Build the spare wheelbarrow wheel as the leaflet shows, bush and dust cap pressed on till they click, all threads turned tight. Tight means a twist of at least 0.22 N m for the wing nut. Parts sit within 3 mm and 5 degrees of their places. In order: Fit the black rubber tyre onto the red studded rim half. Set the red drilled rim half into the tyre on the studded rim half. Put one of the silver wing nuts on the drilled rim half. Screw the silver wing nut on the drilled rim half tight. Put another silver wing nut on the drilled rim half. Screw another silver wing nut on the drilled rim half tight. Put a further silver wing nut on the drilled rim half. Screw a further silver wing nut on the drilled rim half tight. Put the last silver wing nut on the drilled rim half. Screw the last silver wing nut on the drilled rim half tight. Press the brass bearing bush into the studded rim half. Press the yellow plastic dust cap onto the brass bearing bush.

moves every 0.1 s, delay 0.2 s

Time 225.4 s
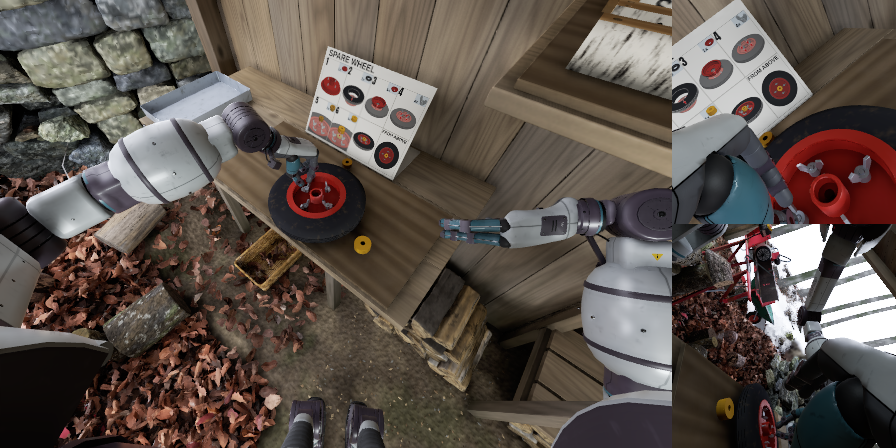C556 R573620327455569556411470465119t521486652i530628654m506630654e614641215 L477647387500600499428499430000t521455653i524428655m509446593e366592303 E505556

L501501499501452500500
L500500500501449501500
L501500500501444501500
L501505500500446501500e553532515
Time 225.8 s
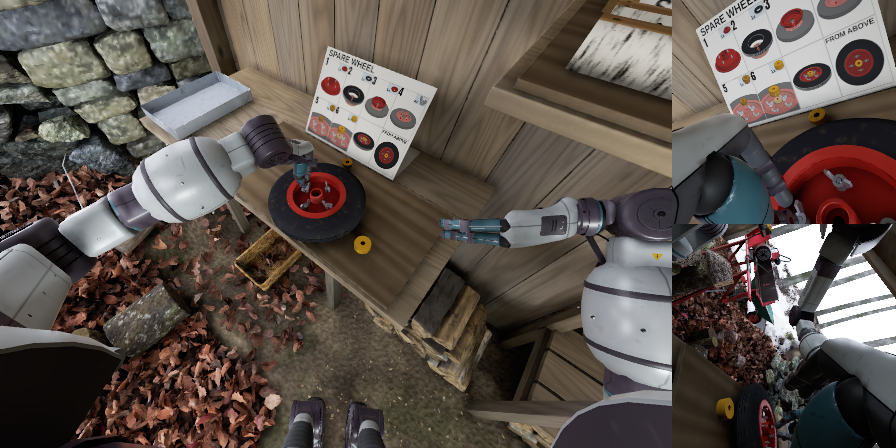C556 R573620327455569556411470465119t521486652i530628654m506630654e615641215 L477647388501600499485499401000t521455653i524428655m509446593e372603301 E505556

L502515499500454502500e550527512
L501518500
L500512499500506502500
L498504500501533502500
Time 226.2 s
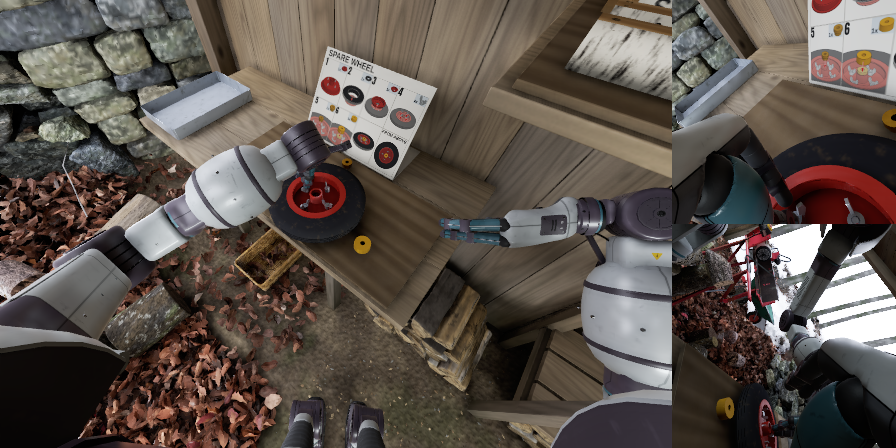C556 R573620327455569556411470465119t521486652i530628654m506630654e614641215 L477650388502600500551499414000t521455653i524428655m509446593e391616305 E505556

L498500500501549501500e449470488
L499500499500555500500
L499500500500554499500
L499500500500551499500
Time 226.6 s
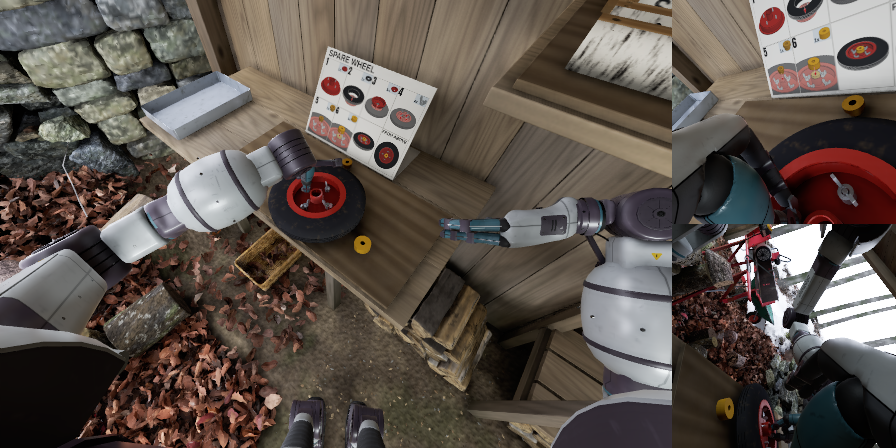C556 R573620327455569556411470465119t521486652i530628654m506630654e615641215 L477652388499600500506500400000t523456653i524428655m509446593e383611303 E505556

L499500501500545499500t497499500i500502500
L499500501499541498500
L499500501499539498500t496498500
L499500501499538499500i500503499e496477513
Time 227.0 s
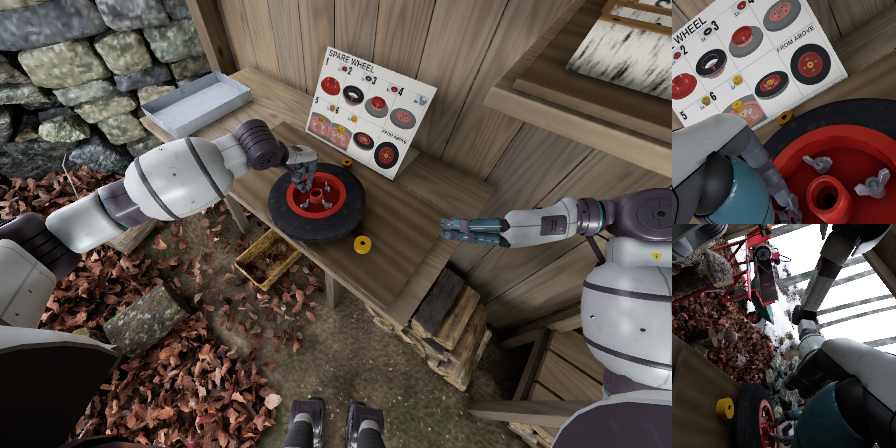C556 R573620327455569556411470465119t521486652i530628654m506630654e614641215 L477652388498600501441499419000t523457653i524427655m509446593e368598301 E505556

L500500500499538499500e499470520
L499499501499538499500t497498500e505474522
L499499501499539499500i500503499
L500500500499540500500t498497499
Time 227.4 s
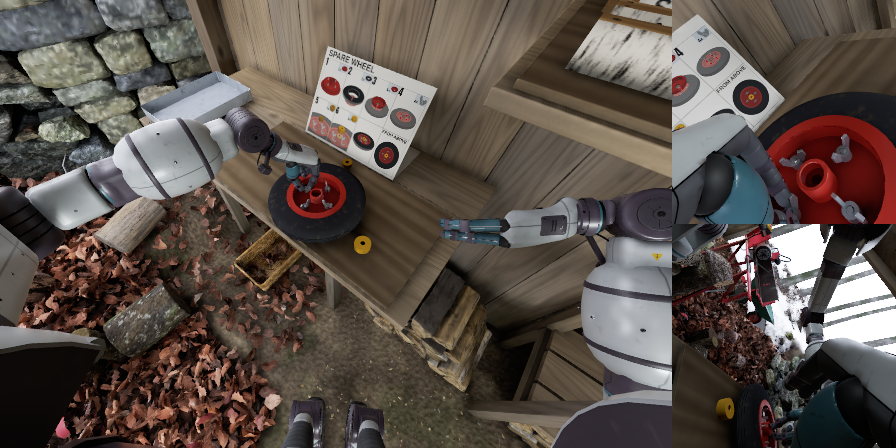C556 R573620327455569556411470465119t521486652i530628654m506630654e614641215 L477652387499600500408500461000t521456654i524428655m509446593e366588306 E505556

L500500500499542500500t499498499i500503499
L501500500499547501500
L501500500499553501500e543497535
L501500500499557501500i500504499
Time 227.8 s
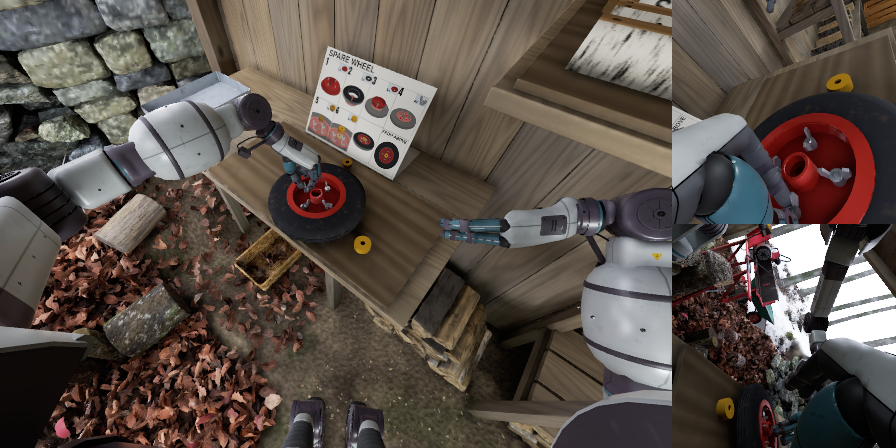C556 R573620327455569556411470465119t521486652i530628654m506630654e614641215 L476652388500600501402500518000t520454653i524428655m509446593e374586314 E505556

L501500500499559501500t500500499
L501500499499553501500e547489530
L501500499499543502500
L500499499499526502500t500499500
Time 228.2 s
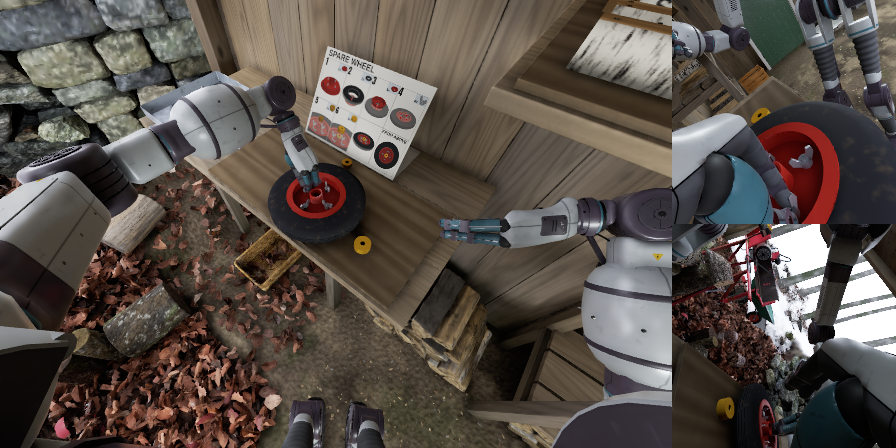C556 R573620327455570556411470465119t521486652i530628654m506630654e614641215 L477652387502600501451500587000t521455653i524429655m509446593e396584330 E505556

L500500499499511502500
Lt500499500i500502499
hold
hold
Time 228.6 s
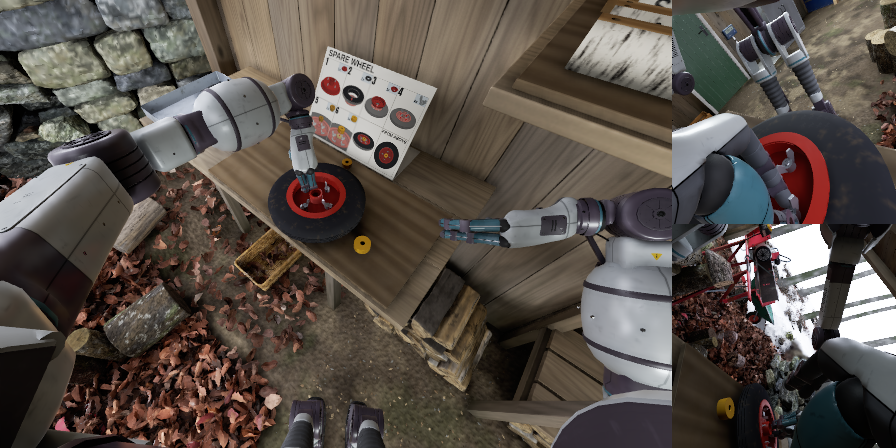C556 R573620327455569556411470465119t521486652i530628654m506630654e614641215 L477652387500600500473500596000t521456653i524429655m509446593e402582334 E505556

L499494501501486500500
L499489501501470500500
L498487500500455499500e460502479
L498489499500446499500i500501500e451502471
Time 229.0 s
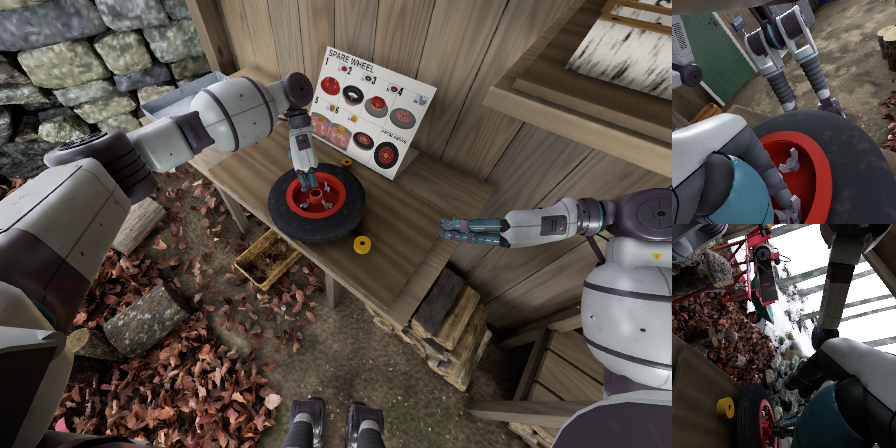C556 R573620327454569556411470465119t521486652i530628654m506630654e614641215 L476651387499600500461499592000t521455653i524429655m509446593e400582333 E505556

L498491500500442498500i499498501e447503466
L500495500500443498500t500501500e450503463
L500499500501448498500i500499500e457501466
L501498500501454498500
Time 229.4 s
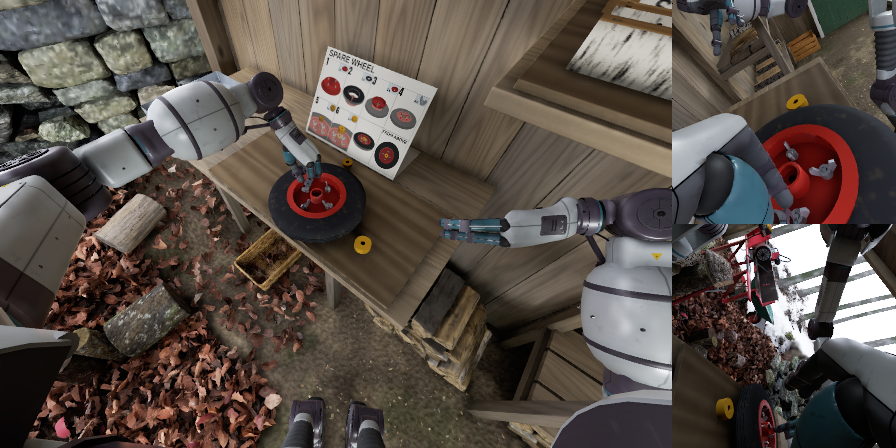C556 R573620327454569556411470465119t521486652i530628654m506630654e615641215 L476647388498600500409499540000t521455653i524429655m509446593e383583323 E505556

L500499500501457497500
L501500500501459498500
L501500499502461498500e486517476
L502499499502461499500e497538473
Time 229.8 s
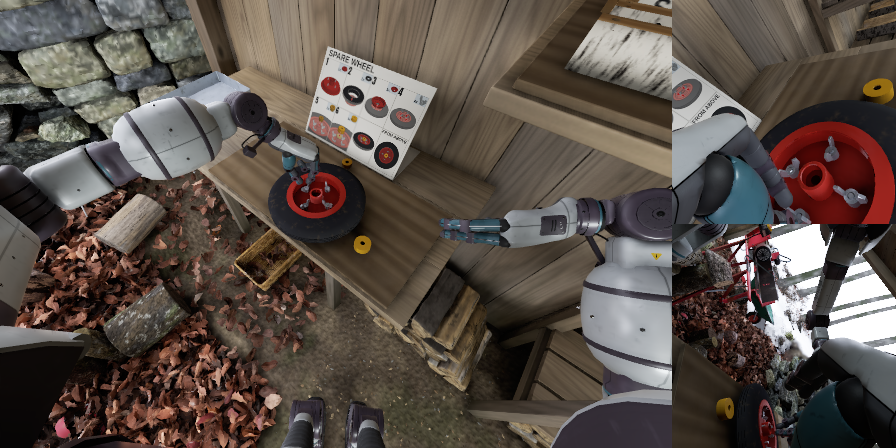C556 R573620327454569556411470465119t521486652i530628654m506630654e614641215 L476647388499600499403499476000t521456653i524429655m509446593e369583312 E505556

L501500499501460499500e504543475
L501499500501459499500
L500499501501458500500
L501500500501454500500
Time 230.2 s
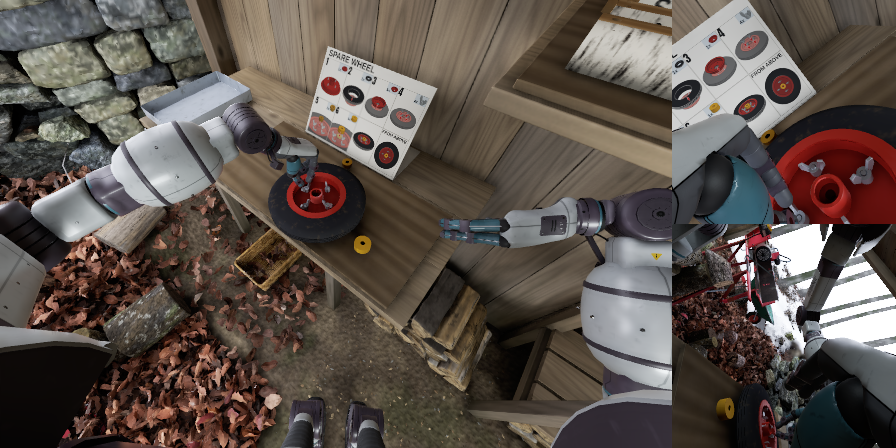C556 R573620327455569556411470465119t521486652i530628654m506630654e614641215 L476647388500600499436499423000t521456653i524429655m509446593e367596301 E505556

L501500500501450500500
L501500499501446501500
L501500499501443501500
L502507500501448502500e553531515
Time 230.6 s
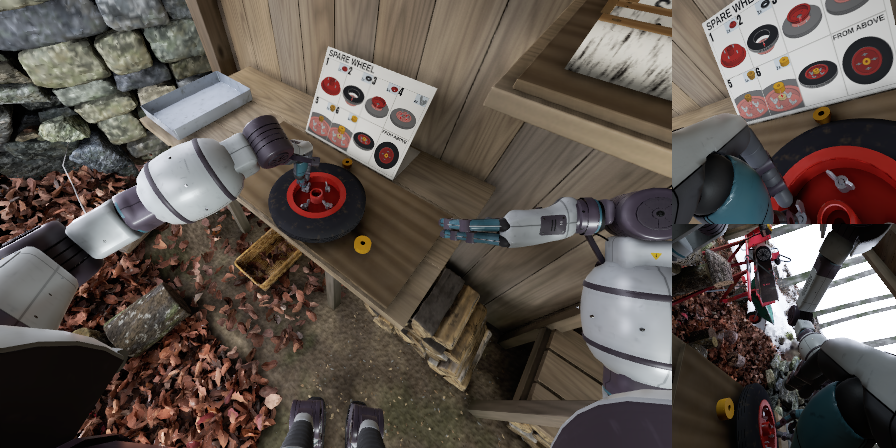C556 R573620327455569556411470465119t521486652i530628654m506630654e614641215 L476647388502600499490499400000t521456653i524429655m509446593e374605301 E505556

L502517500501458502500t500499500e546525511
L501517500500485502500
L500509499500514502500
L498501500500539502500
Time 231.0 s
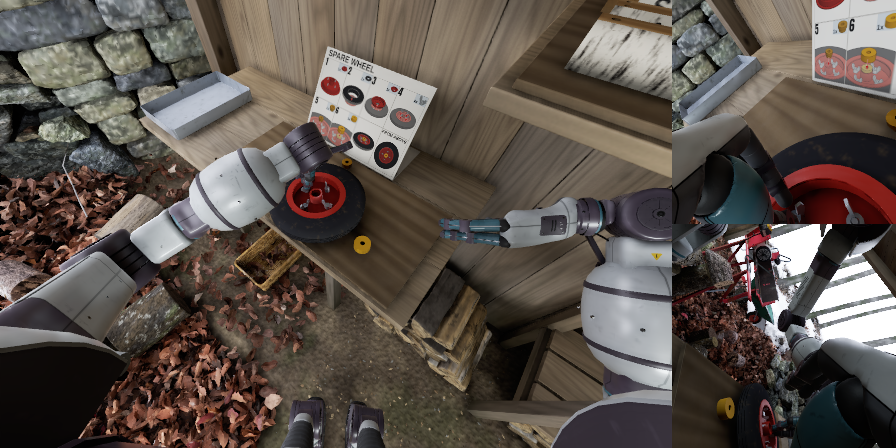C556 R573620327455569556411470465119t521486652i530628654m506630654e614641215 L476651388501600500553499415000t521455653i524429655m509446593e392617304 E505556

L499501499500552501500e448469487
L499500500500555499500
L499500500500553499500
L499500500500549498500i500501500
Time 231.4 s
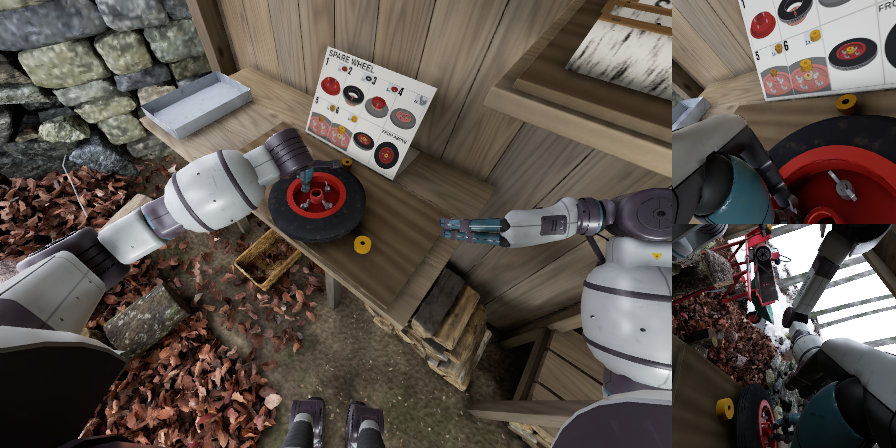C556 R573620327455569556411470465119t521486652i530628654m506630654e615641215 L477653388498600500500500400000t523456653i524428655m509446593e382612302 E505556

L499500501500544498500t498499500
L498500501500540498500
L498500501499539499500t497499500
L499500501499539499500i500502500
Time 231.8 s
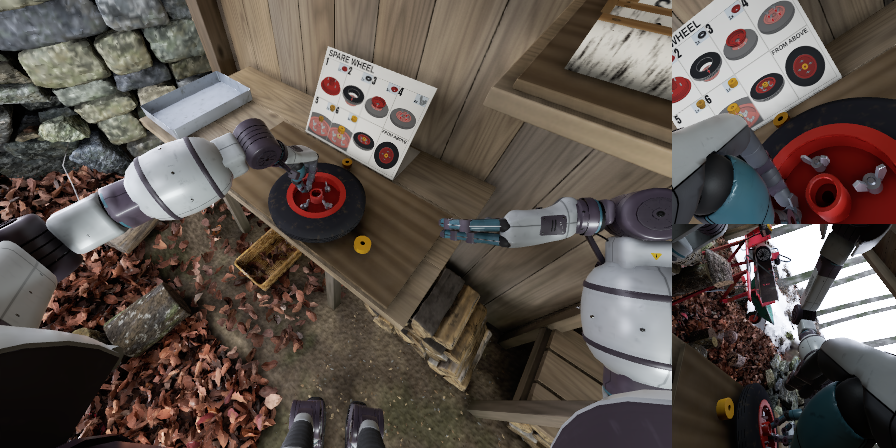C556 R573620327455569556411470465119t521486652i530628654m506630654e614641215 L477653388499600500438499422000t523456654i524428655m509446593e368599300 E505556

L500499501499539499500
L500500501499539499500t497498499i500503499
L500500500499541499500i501504499
L500500500499543500500t498498499
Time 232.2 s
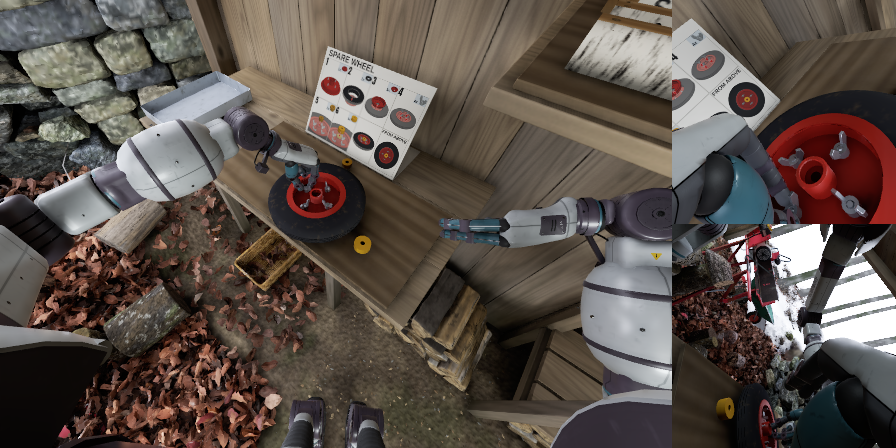C556 R573620327455569556411470465119t521486652i530628654m506630654e614641215 L476653388499600501406499466000t522456654i524427656m509446593e368592305 E505556

L500500500499547500500i501505499
L500500500499552501500e540494536
L500500500499557501500t499500500i501506498
L500500500499559501500
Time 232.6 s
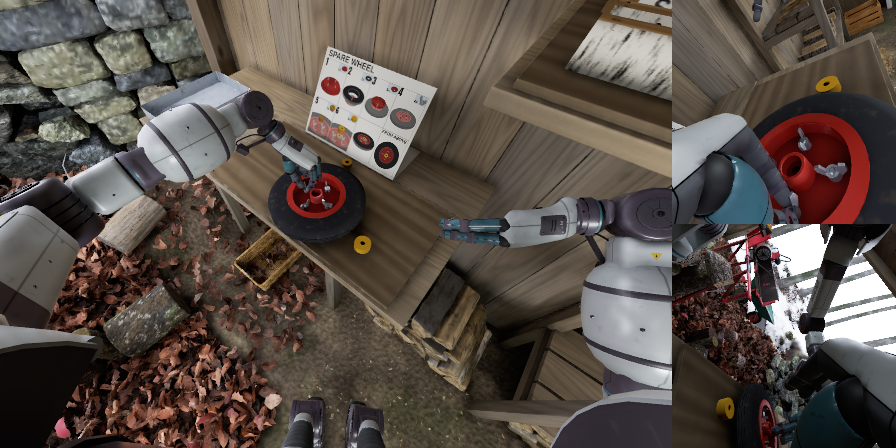C556 R573620327455569556411470465119t521486652i530628654m506630654e614641215 L476653388501600501404500528000t520454653i524427656m509446593e377592314 E505556

L500500500499555502500t500501500e547483535
L500499500499547502500t500501500
L499496500500527502500
L499493499499497501500t501500500
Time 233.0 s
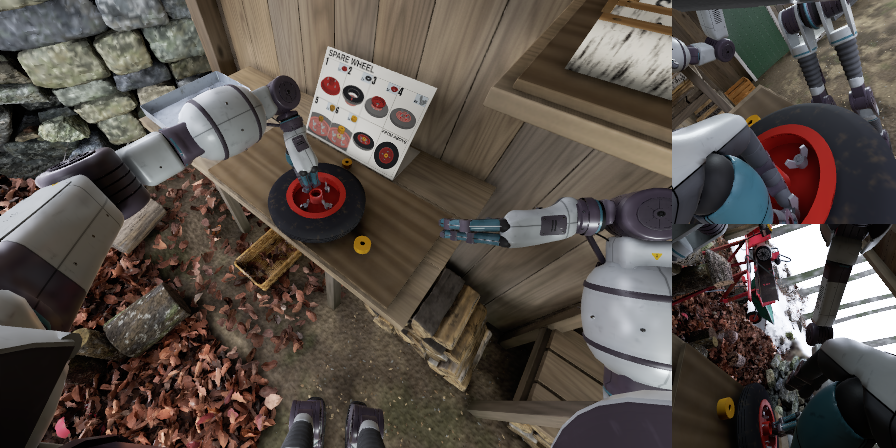C556 R573620327455569556411470465119t521486652i530628654m506630654e614641215 L476653387501600501452500588000t520455653i524428655m509446593e395588328 E505556

L499487500500470501500
L498487500500452500500i501504499
L498490500500444500500i499500500
L499494500500442499500i499497501
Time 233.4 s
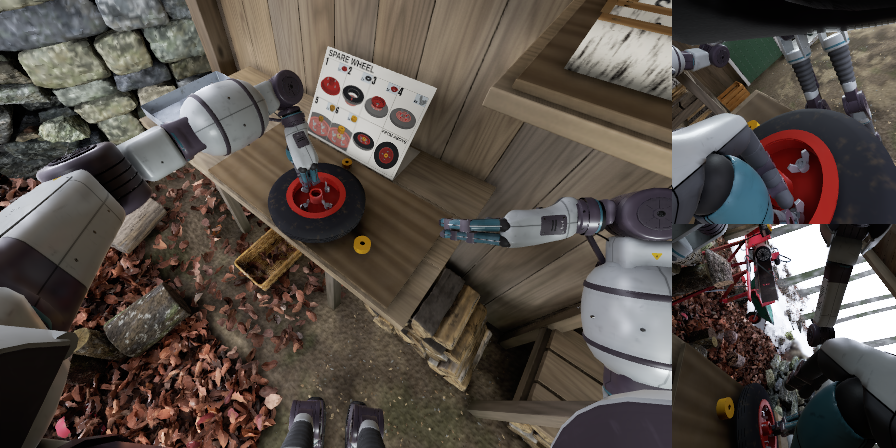C556 R573620327454569556411470465119t521486652i530628654m506630654e614641215 L477649388500600500442499581000t521455653i525432654m509446593e397586329 E505556

L501496500500444498500e453504464
L500498500501449498500e458500467
L500499500501453498500i500499500
L501499500501456498500
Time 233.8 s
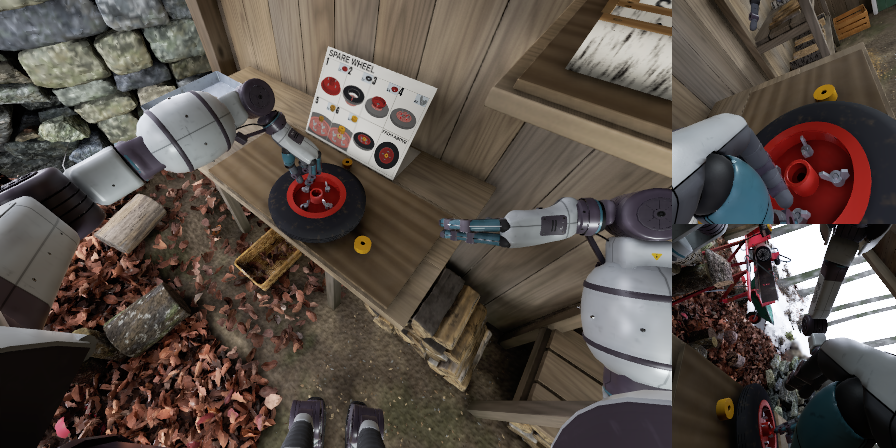C556 R573620327454569556411470465119t521486652i530628654m506630654e614641215 L476647388498600499401498515000t521455653i524430655m509446593e378589317 E505556

L501500499501459498500e485518472
L501500499502460498500e492525474
L501501499502460498500
L501498500502460499500
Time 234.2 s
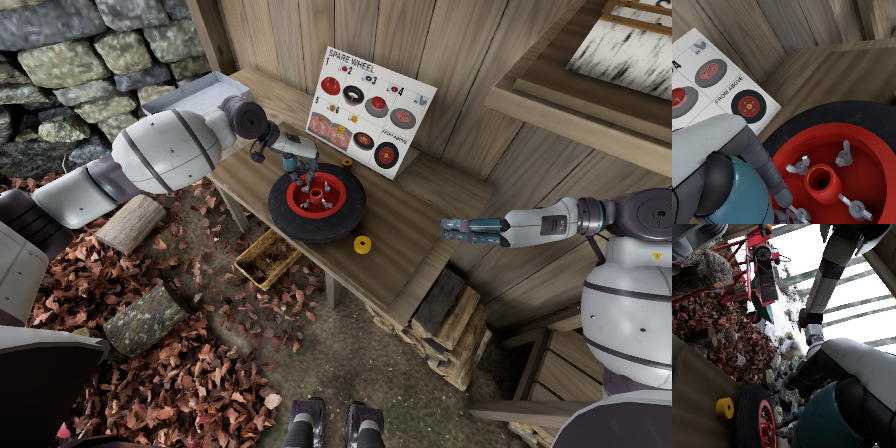C556 R573620327454569556411470465119t521486652i530628654m506630654e614641215 L476647388499600499414498450000t521455653i524429655m509446593e368594304 E505556

L502498500501460499500
L502500500501457500500
L502500500501452500500
L502499500501448500500
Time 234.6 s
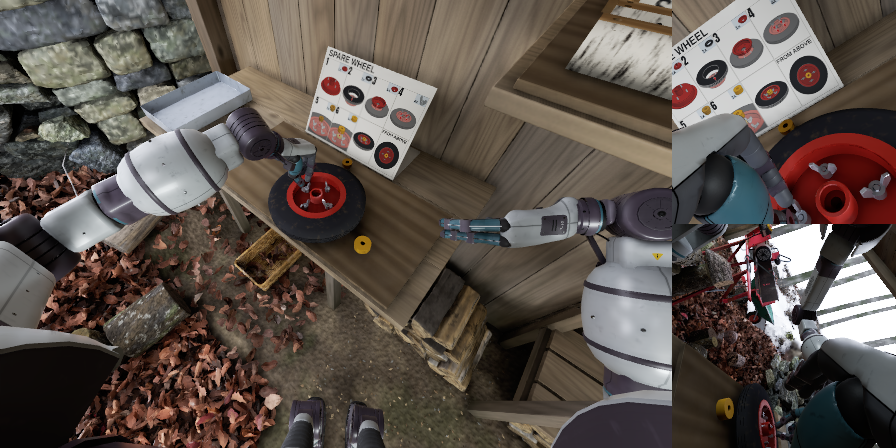C556 R573620327455569556411470465119t521486652i530628654m506630654e615641215 L476647388500600499448499414000t521455653i524429655m509446593e368599300 E505556

L502499500501444500500
L501503499501445501500e554532514
L502513499501452502500
L501518499500470502500
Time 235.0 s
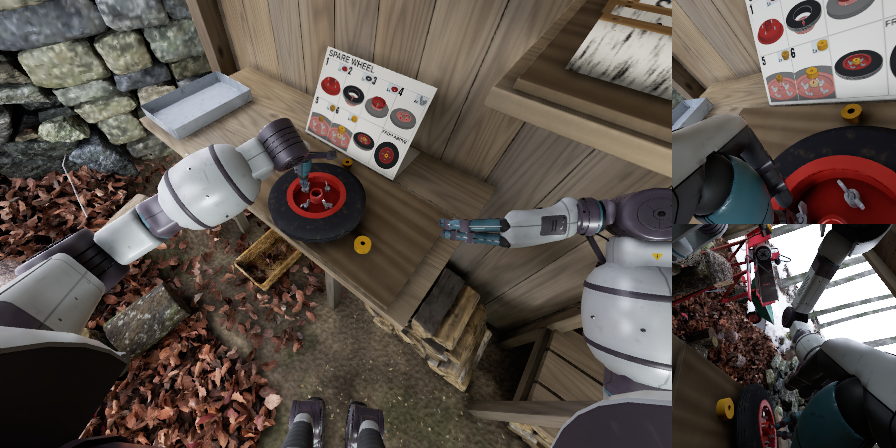C556 R573620327455569556411470465119t521486652i530628654m506630654e615641215 L476647388502600499520499402000t521455653i524429655m509446593e381612301 E505556

L501514499500500502500
L499504501501527501500e470485494
L498501500501546501500e450471490
L499500500500555500500
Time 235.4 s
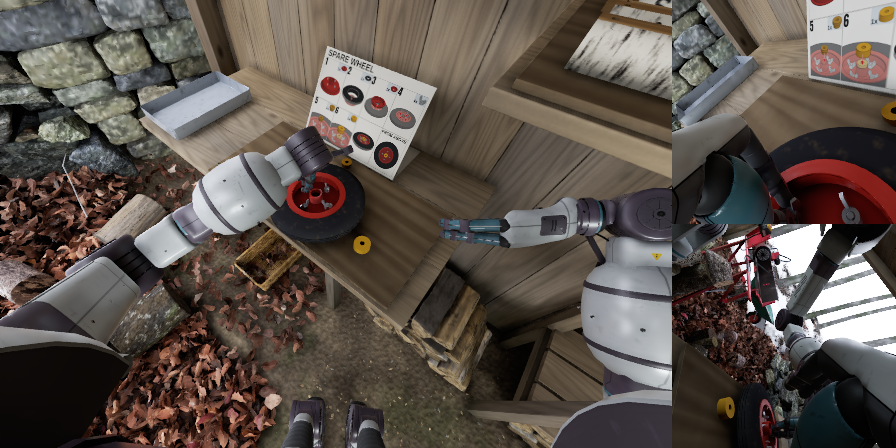C556 R573620327454569556411470465119t521486652i530628654m506630654e614641215 L476652388500600500543500410000t521455653i524429655m509446593e393620303 E505556

L499500500500556499500
L499501500500553498500
L499500501500547498500t497499500
L499499501499542498500
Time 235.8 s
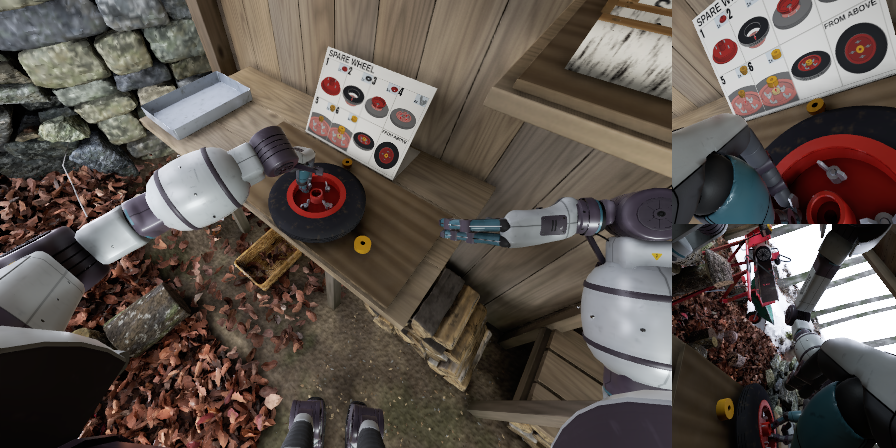C556 R573620327455569556411470465119t521486652i530628654m506630654e614641215 L477653388498600500471499404000t523456653i524428655m509446593e375608300 E505556

L499499501499540498500t497499500
L499499501499540499500t497499500i500502500e495475513
L499499501500539499500
L499499501499539499500t497498499e508487518
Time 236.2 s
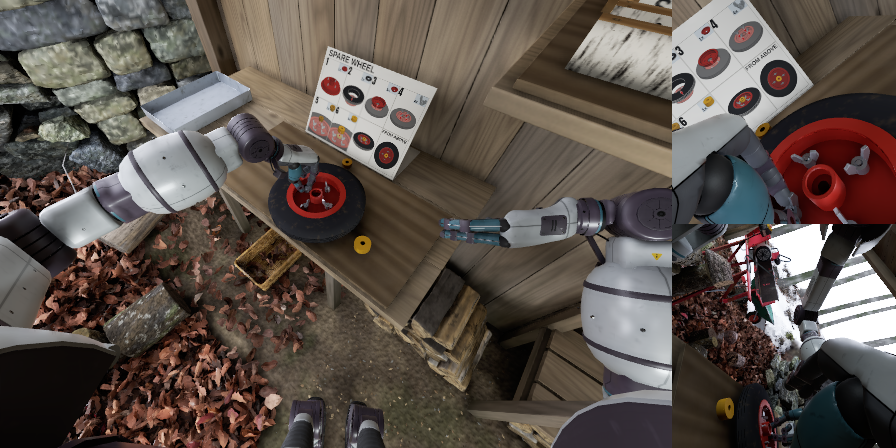C556 R573620327455569556411470465119t521486652i530628654m506630654e614641215 L477653388499600500421499438000t522456654i524427655m509446593e367597301 E505556

L500501500499541499500
L501500500499543500500i500503499
L501500500499545500500t499499500
L501500499499550500500i501504499
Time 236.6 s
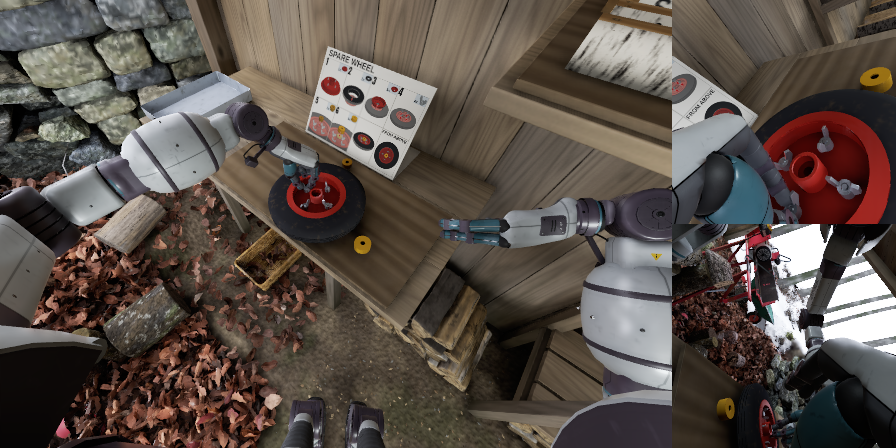C556 R573620327455569556411470465119t521486652i530628654m506630654e614641215 L476653388500600501400500498000t521454653i524427656m509446593e373591311 E505556

L501500499499555501500e545493537
L501500499499558502500t499501500
L502499500499557502500t499502500i500502499e550484538
L501500500499549502500t500502500e542482531
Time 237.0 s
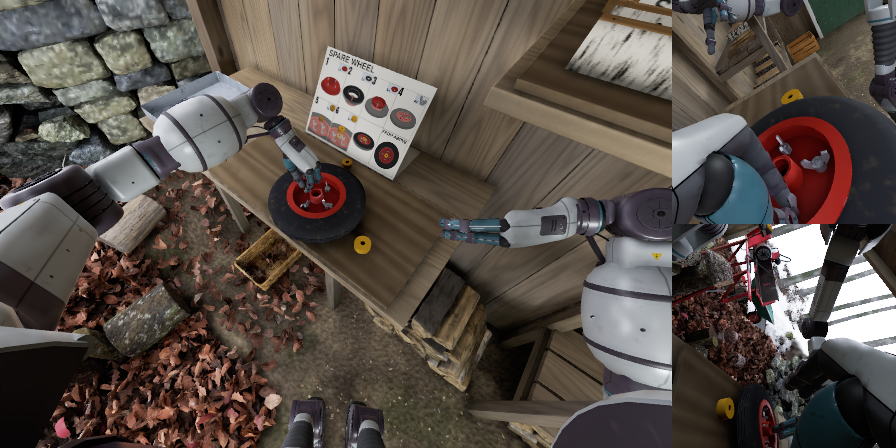C556 R573620327455570556411470465119t521486652i530628654m506630654e615641215 L476653387501600501420500560000t520454653i524428655m509446593e384591320 E505556

L500499500499538502500
L500499500499521502500
hold
L499500500t500499500
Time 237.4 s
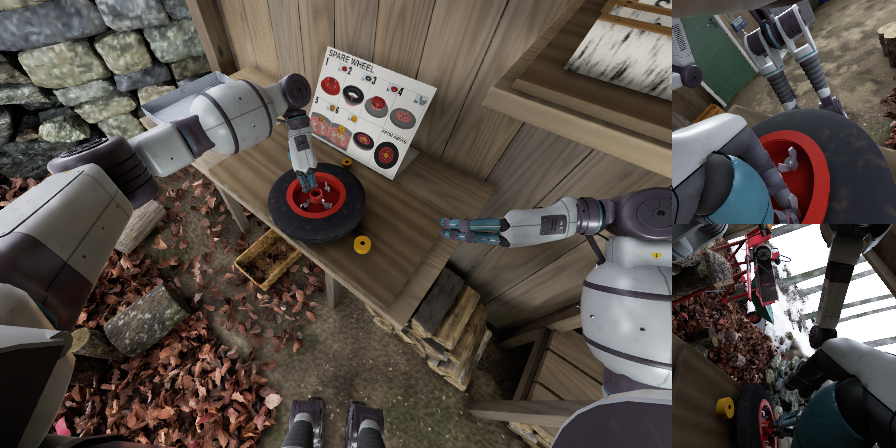C556 R573620327455569556411470465119t521486652i530628654m506630654e614641215 L477653387501600500471500596000t521456653i524428655m509446593e400585332 E505556

Li500503499
hold
Lt500498500
L499499500500497500500
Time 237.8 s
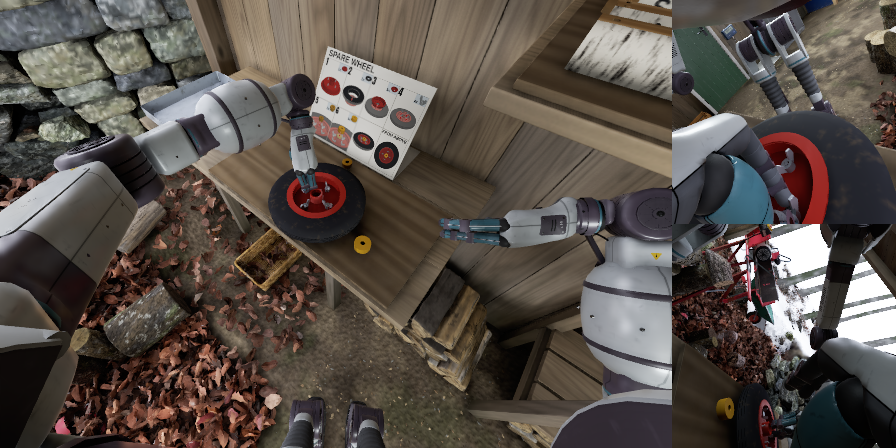C556 R573620327455569556411470465119t521486652i530628654m506630654e614641215 L477653387500600500473500596000t521456653i524428655m509446593e403584333 E505556

L499494500500485500500
L500489500501470500500e473501488
L500486500501455500500e459502479
L499488500500445499500i500501500e451505470
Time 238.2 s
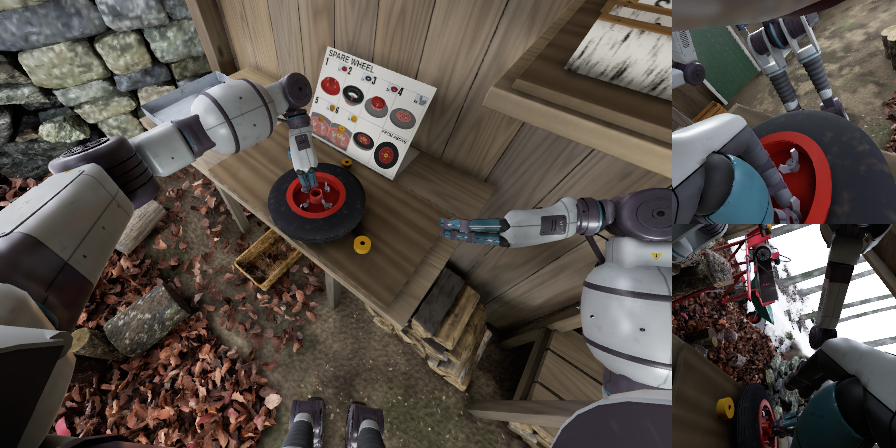C556 R573620327454569556411470465119t521486652i530628654m506630654e614641215 L476651387500600500460500592000t521455654i524429655m509446593e401585332 E505556

L498492500500442498500t501501500i500499501e449506464
L499496500501443498500i500498501e451504462
L500499500501449497500t500501500e457502466
L500500500501454497500
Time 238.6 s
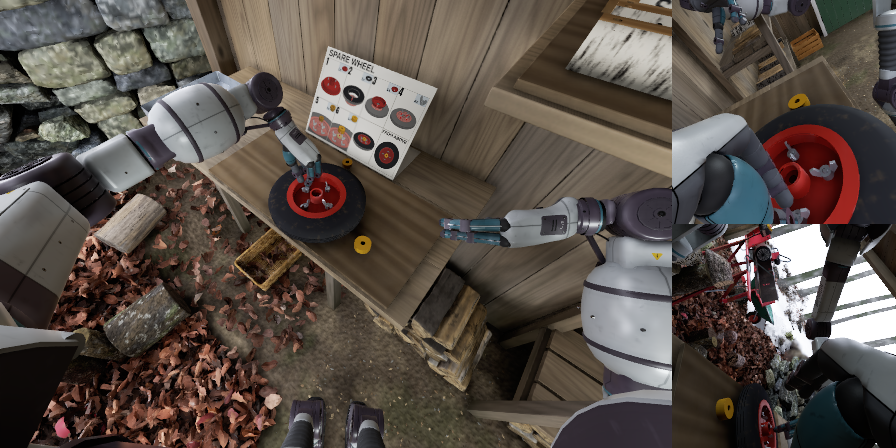C556 R573620327455569556411470465119t521486652i530628654m506630654e615641215 L476647388498600500408498539000t521455653i524430655m509446593e384586322 E505556

L500500500501457498500
L501499500501458498500e481512473
L502499499501459498500e493532470
L502501499501459499500e502543471
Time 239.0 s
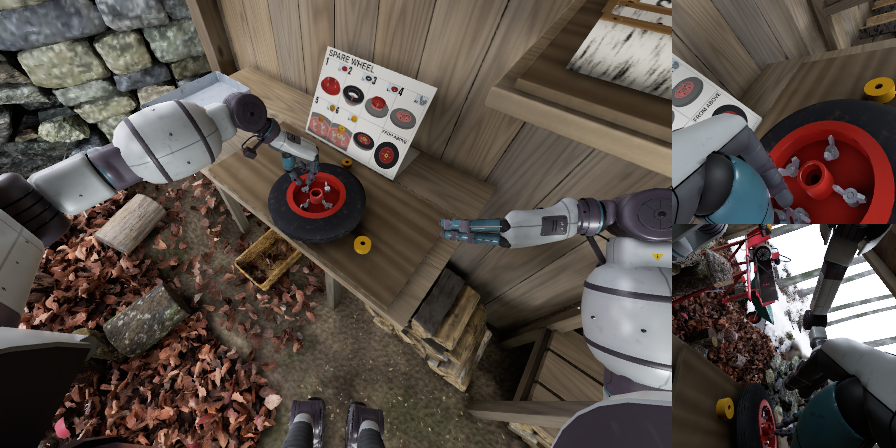C556 R573619327455569556411470465119t521486652i530628654m506630654e614641215 L476647388498600499403498475000t521456653i524429655m509446593e369585310 E505556

L501500500502458499500
L501500501502458499500
L501499500501457500500
L502500499501453500500
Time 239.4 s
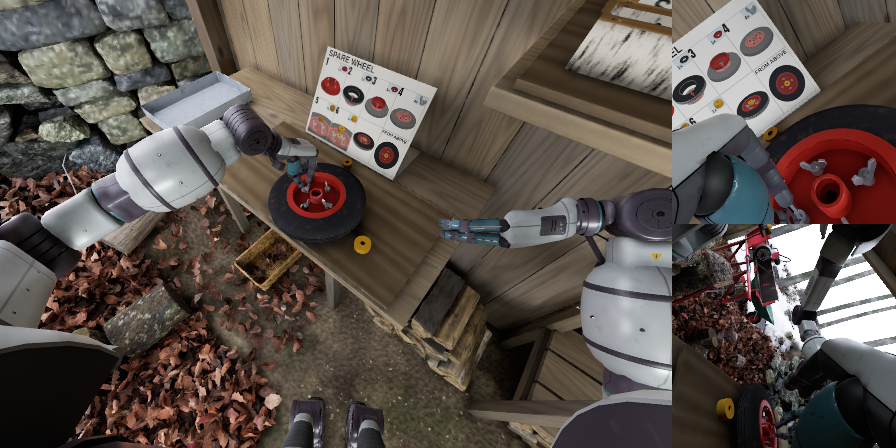C556 R573620327455569556411470465119t521486652i530628654m506630654e614641215 L476647388500600499439499420000t521456653i524429655m509446593e369600299 E505556

L502499500501449501500
L501499500501444501500
L501499500501443501500
L502503499501450501500
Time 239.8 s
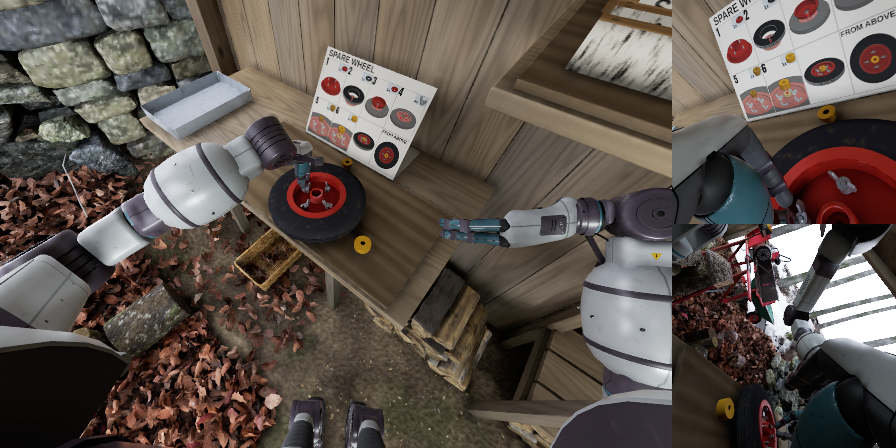C556 R573620327455569556411470465119t521486652i530628654m506630654e615641215 L476647388501600499496499400000t521456653i524429655m509446593e377610299 E505556

L502507499501462502500e544520511
L501513499500479502500e525511506
L500514500500495502500e506504500
L499510500500514501500e484495494
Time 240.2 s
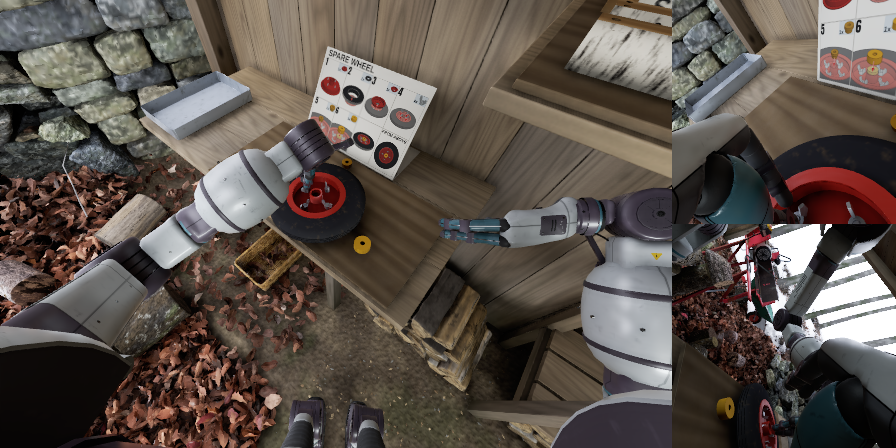C556 R573620327455569556411470465119t521486652i530628654m506630654e614641215 L476649388501600500556499417000t521456653i524429655m509446593e396622302 E505556

L500504500500531501500e465485491
L500501500500546500500e450475488
L500501500500554500500
L499501500500556499500
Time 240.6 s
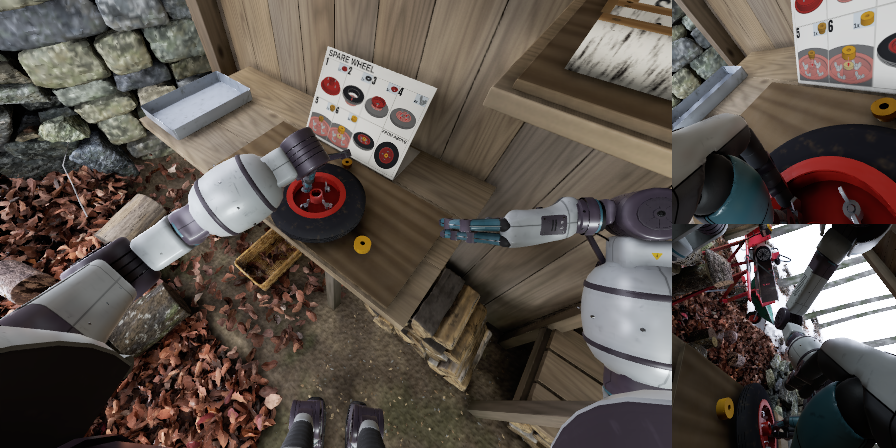C556 R573620327455569556411470465119t521486652i530628654m506630654e614641215 L477653388499600500532500405000t522456654i524429655m509446593e392620301 E505556

L499500500500554498500t499498499
L499500501500549498500i500501499
L499499501500544498500t498498499i500502499
L499499501499541498500
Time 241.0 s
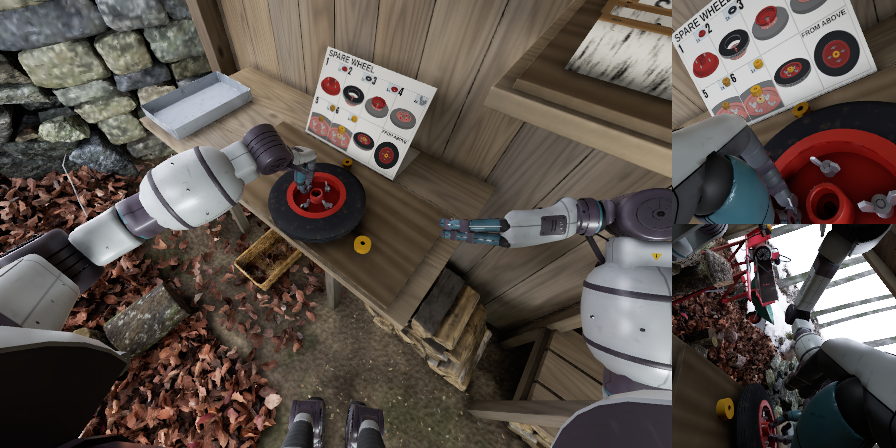C556 R573620327455569556411470465119t521486652i530628654m506630654e614641215 L477653388498600500457499410000t523456653i524427656m509446593e374607298 E505556

L499498501499539498500
L499499501499536498500i500503499
L499499501500525498500
L500499501500511499500t497498499i500504499
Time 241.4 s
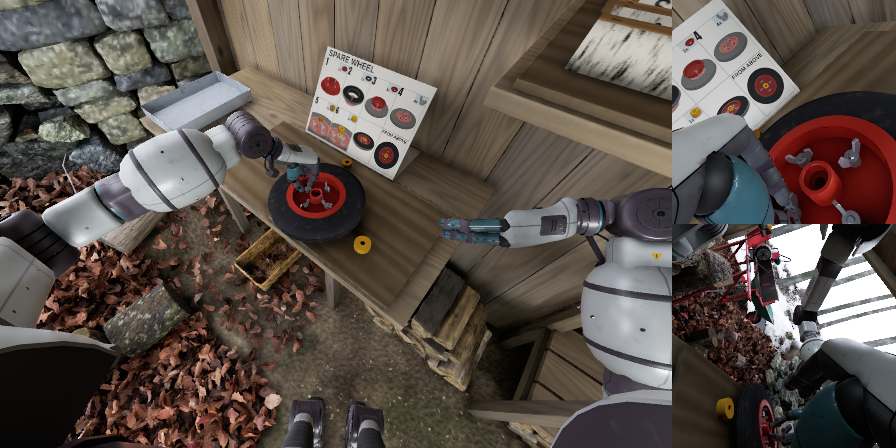C556 R573620327455569556411470465119t521486652i530628654m506630654e614641215 L476653388499600500412499453000t522456653i524426655m509446593e368596303 E505556

Li501505499
Lt496498500
L500499500500501500500
L500499499500510500500t496497500i500506499
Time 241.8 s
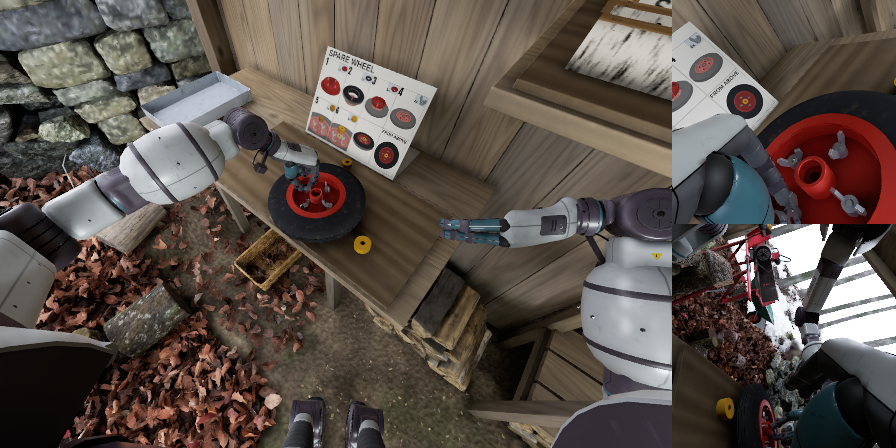C556 R573620327455569556411470465119t521486652i530628654m506630654e614641215 L476653388500600500408500462000t522456653i524426655m509446593e369596304 E505556

L500499499499521500500i501506499
L501500499499527500500t497497499i501507498
L501500499499528500500e515496517
L501499499500520500500i501508497
